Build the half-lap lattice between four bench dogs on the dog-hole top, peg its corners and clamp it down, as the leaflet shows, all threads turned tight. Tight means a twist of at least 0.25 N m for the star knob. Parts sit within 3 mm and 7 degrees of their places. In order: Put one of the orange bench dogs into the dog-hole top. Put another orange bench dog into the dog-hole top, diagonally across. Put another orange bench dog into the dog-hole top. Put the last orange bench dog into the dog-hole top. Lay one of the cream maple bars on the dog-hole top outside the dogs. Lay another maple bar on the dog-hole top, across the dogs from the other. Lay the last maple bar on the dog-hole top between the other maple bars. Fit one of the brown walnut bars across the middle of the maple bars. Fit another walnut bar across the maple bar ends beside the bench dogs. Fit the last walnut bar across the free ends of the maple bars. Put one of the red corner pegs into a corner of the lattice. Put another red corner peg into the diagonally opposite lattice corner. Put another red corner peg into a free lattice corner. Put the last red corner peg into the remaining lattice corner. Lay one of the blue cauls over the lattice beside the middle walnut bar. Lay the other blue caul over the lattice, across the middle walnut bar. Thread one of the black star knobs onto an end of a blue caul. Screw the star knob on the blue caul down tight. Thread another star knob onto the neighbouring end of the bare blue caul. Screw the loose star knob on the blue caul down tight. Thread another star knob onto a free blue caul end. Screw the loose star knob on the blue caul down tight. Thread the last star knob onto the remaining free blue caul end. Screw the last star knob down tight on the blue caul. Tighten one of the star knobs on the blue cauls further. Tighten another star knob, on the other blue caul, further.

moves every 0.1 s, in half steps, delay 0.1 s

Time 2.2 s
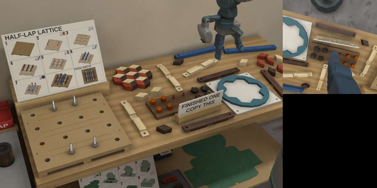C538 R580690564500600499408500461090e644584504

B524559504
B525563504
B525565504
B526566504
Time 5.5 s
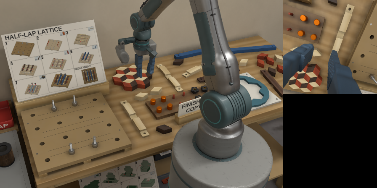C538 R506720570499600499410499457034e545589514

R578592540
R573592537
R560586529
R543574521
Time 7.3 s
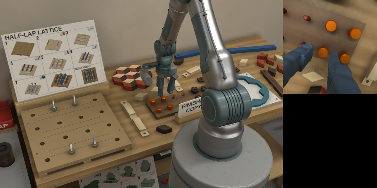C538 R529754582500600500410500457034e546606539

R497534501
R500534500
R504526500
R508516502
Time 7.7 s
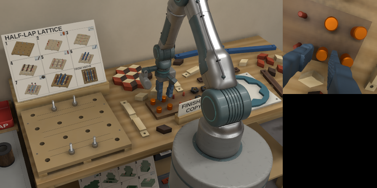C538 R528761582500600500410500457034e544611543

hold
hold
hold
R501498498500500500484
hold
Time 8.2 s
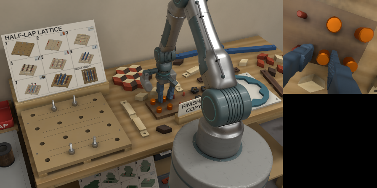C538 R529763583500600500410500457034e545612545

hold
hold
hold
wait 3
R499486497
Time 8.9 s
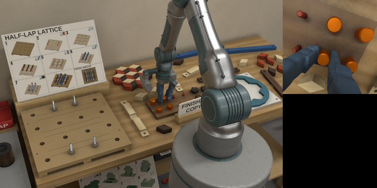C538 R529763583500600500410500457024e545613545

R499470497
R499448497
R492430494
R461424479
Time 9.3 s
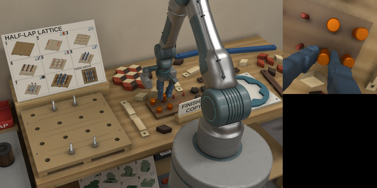C538 R529759583500600500410500457024e546608541

R428430465
R400450454
R385468449
R379484447
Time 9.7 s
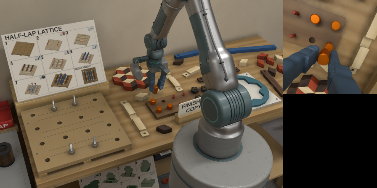C538 R515743577500600500410500457024e541600530

R379492447498498504500
R380498445
R380498444
R380498446
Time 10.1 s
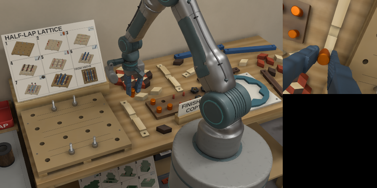C538 R489741565500600500410500456024e528601522

R380498446
R380500446498500504500
R380500446
R381500447
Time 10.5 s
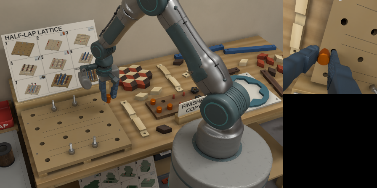C538 R463741553500600500410500456024e515606516

R381498447
R381498447
R380498448
R380500448500500504500
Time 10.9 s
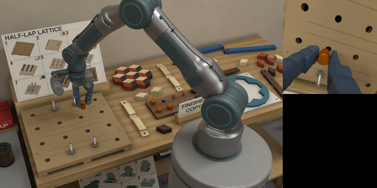C538 R437741542500600499410499456024e502615509

R381502447
R383506448
R387514449498500504500
R403526457
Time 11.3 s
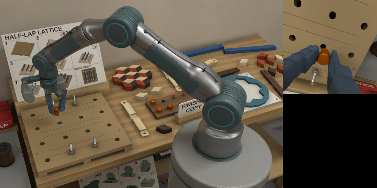C538 R414742532499600499410499456024e489629503

R424536468
R456536481
R482530491
R498514499
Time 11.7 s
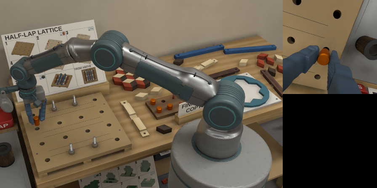C538 R394749523498600499410498456024e480647499

hold
hold
R503498499
hold
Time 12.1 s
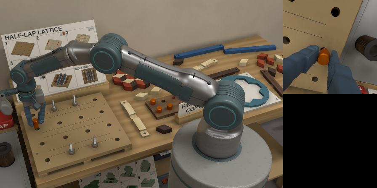C538 R393751523497600498410497456024e479649500

R504500502501500498500
R504502506504500497500
R504506506
R503506504
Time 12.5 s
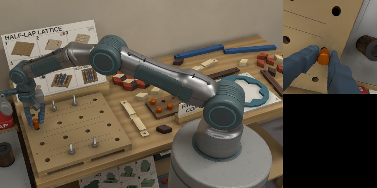C538 R393752523499600499410499456024e479650500

R504506500
R503506499
R504508497
R504508497
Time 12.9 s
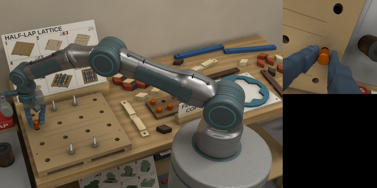C538 R393754524499600500410499456024e478652500

R503506499
R503508499
R503512499
R503498499
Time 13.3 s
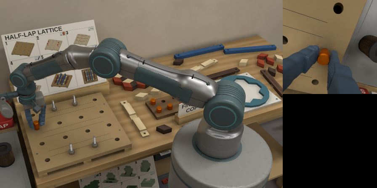C538 R393755524499600500410499456024e478653500

hold
hold
hold
hold
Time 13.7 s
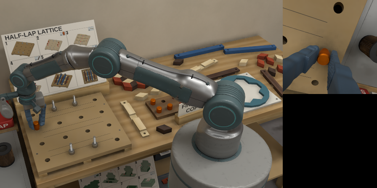C538 R393756524499600500410499456024e478653500

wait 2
R503498499502502501500
R504502500
R505506498502500501500
R505508498502500501500
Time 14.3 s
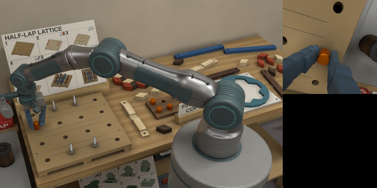C538 R393756524499600501410499457024e478653500

R503508499
R503508499
hold
hold
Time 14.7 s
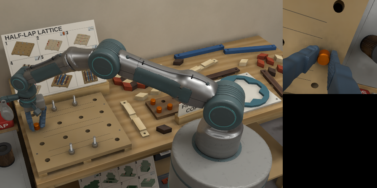C538 R393759524498600501410499457024e478654499

hold
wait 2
R507496499
hold
hold
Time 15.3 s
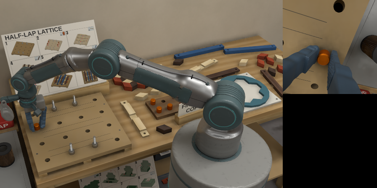C538 R393759524498600501410499457024e478654500

R506496501500500500510
hold
hold
hold
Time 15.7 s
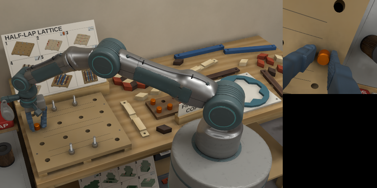C538 R393759524497600501410498457034e478653500

R505498498
R504498497
R502496496
R501496498
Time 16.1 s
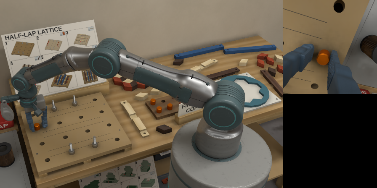C538 R393759524498600501410498457034e478653500

hold
hold
hold
R504484500
R504470500
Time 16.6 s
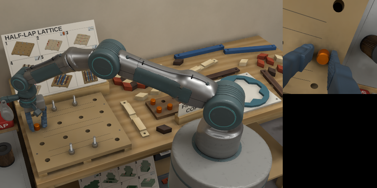C538 R393759524498600501410499457034e478654500

R509454500
R520448505
R554450521
R588458535
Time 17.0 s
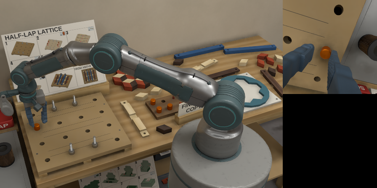C538 R395751524498600502410499457034e480647499

R610472543
R619486548499500497500
R620494550
R620496550
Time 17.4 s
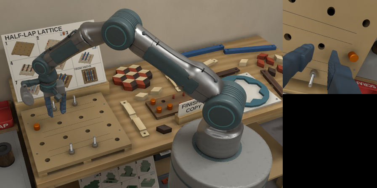C538 R413745532497600501410498457034e491627504

R621496549
R621496549499500497500
R621496549
R621498549
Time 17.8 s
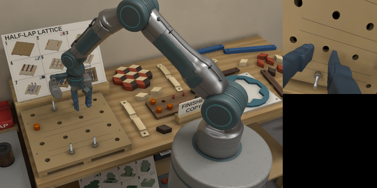C538 R441745544498600501410499457034e503615511

R621498549
R621498549
R620498551
R620496551499500497500
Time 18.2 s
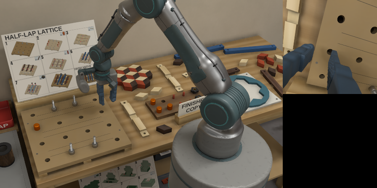C538 R467745555498600500410499457034e516607518

R620496550
R621500549
R619504548
R615510546
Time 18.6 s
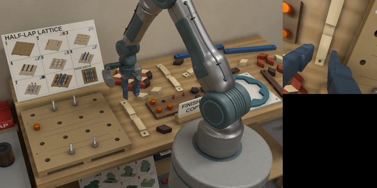C538 R489745565499600500410499457034e529603525

R599520543
R579530533
R548532521502500496500
R521526508
